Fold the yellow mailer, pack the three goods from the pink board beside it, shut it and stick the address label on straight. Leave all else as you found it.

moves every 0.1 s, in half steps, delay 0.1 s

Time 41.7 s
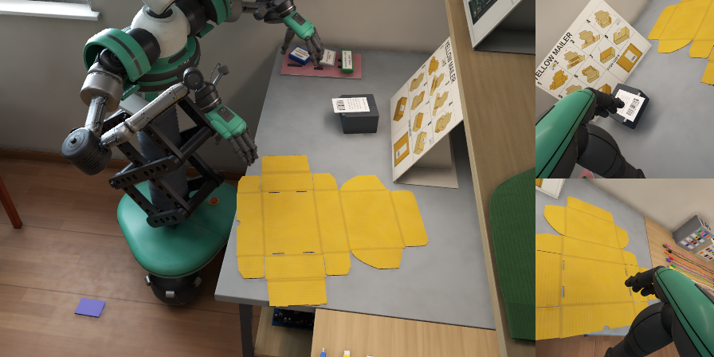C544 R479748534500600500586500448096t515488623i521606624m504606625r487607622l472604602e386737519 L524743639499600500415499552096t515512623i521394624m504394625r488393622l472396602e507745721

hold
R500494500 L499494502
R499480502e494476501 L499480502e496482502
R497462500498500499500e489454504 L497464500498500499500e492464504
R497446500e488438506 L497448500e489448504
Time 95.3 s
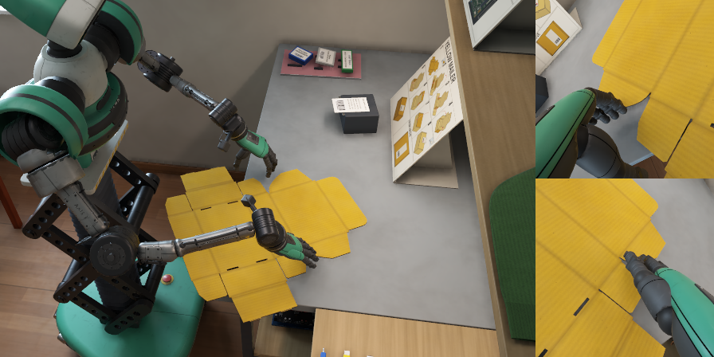C544 R505791471472596496583526550030t555604575i527643597m505653602r482645598l461619590e417742443 L488790556486599506401486508080t515501624i521406626m504406625r487405622l472404607e418747624

R500534500l499504495 L497526500
R500524500 L498526499
L500516500
Rm499499501
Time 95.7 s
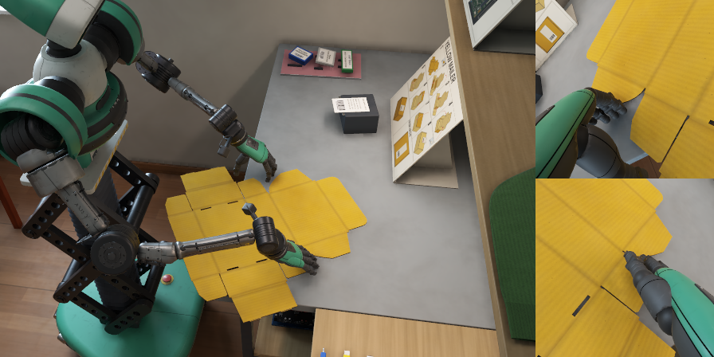C544 R505797471473596496583525550030t555604574i527643597m505654601r482645598l461620588e417743445 L488795556487599506401486508079t515501624i520407626m504406625r487405622l472404607e417748623

R500506500
Li501498500
R500504500m499498502
R495502503m498498503 L501506496
R487502513 L504506488
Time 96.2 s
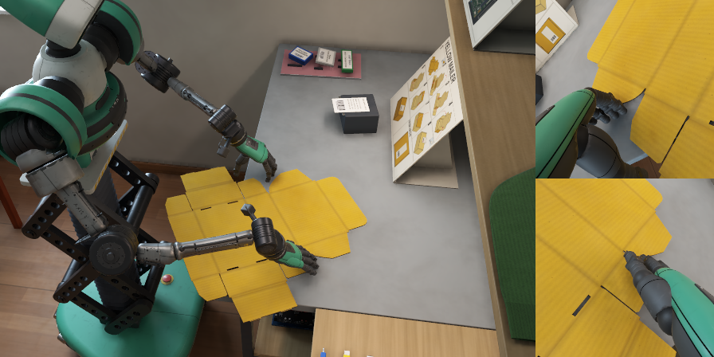C544 R505797471474596496583525550030t555604574i527643597m505654600r482645598l461621588e417743445 L488795556488599506401487508079t515501624i521407626m504406625r487405622l472404607e417748624

R482500519 L505504481i501497499
R480500522m501497504 L506504477i502497499
R480500515500502503500m502497504 L514504483500502503500i502497499
R486500504500504503500m502498503 L526502493500504503500
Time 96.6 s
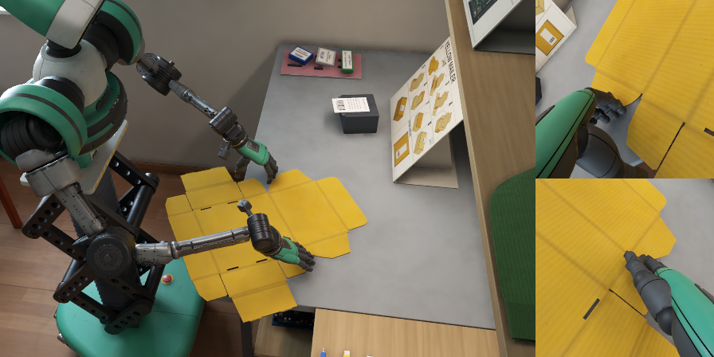C544 R502797474473596496583525549030t555604574i527643597m502654601r482645598l461621588e414745445 L489795553487599506401487508080t515501624i520406625m504406625r487405622l472404607e418749621

R491502495500506503500m503499501 L536502500500504503500i502497500
R492502494500506503500m502498502 L542504503500504503500
R492502494499508502500m501497503 L542504503502504501500
R492502494497508503500m499497503 L540504501502504501500
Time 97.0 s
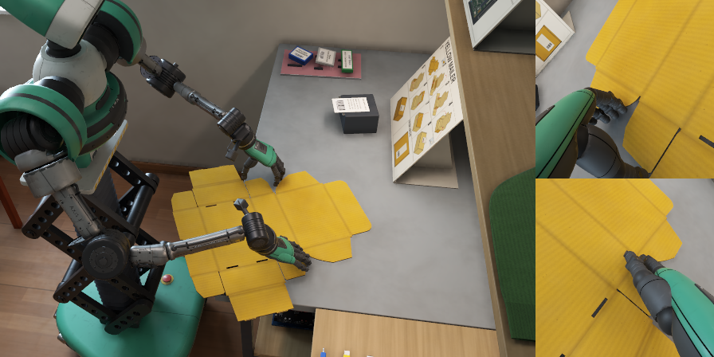C544 R500796474473596498585525546030t555604574i527643597m506654602r482645598l461621588e412746444 L495795552487599507402486511080t515501624i522407625m504406625r487405622l472404607e422749618

R491502492497508503500m498499501 L540504501499504502500i500496500
R489504491499508504500 L541504500499504502500i499496500
R489504491500508503500l500499501 L541504497502504501500i499496500
R489504491500508503500m497500499l500502497 L541504494502504501500
